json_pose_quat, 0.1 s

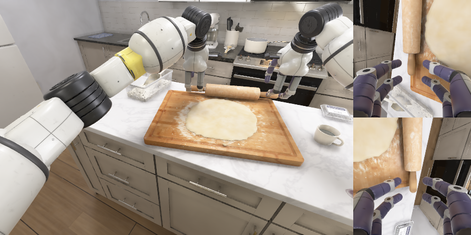R 963 -440 127, 43 -5 -90, 90 -12 43, 65, tips 29 -46 234, 29 45 235, -29 46 235, -29 -46 235. L 1014 -46 124, 47 -8 -88, -87 12 -47, 65, tips 29 45 235, 29 -45 235, -29 -45 235, -29 45 235. Camera 159 6 492, 81 5 -58, 6 -100 0
{"right": {"position": [0.963, -0.440, 0.127], "rotation": [0.163, 0.733, 0.643, 0.148], "gripper": 0.065, "thumb": [0.029, -0.046, 0.234], "index": [0.029, 0.045, 0.235], "middle": [-0.029, 0.046, 0.235], "ring": [-0.029, -0.046, 0.235]}, "left": {"position": [1.014, -0.046, 0.124], "rotation": [0.156, -0.637, 0.732, -0.188], "gripper": 0.065, "thumb": [0.029, 0.045, 0.235], "index": [0.029, -0.045, 0.235], "middle": [-0.029, -0.045, 0.235], "ring": [-0.029, 0.045, 0.235]}}

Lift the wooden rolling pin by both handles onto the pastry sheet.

{"right": {"position": [0.964, -0.442, 0.125], "rotation": [0.172, 0.734, 0.639, 0.152], "thumb": [0.029, -0.045, 0.235], "middle": [-0.029, 0.045, 0.235]}, "left": {"position": [1.015, -0.046, 0.124], "rotation": [0.166, -0.636, 0.729, -0.193], "gripper": 0.066, "index": [0.029, -0.045, 0.234], "middle": [-0.029, -0.045, 0.234], "ring": [-0.029, 0.045, 0.234]}}
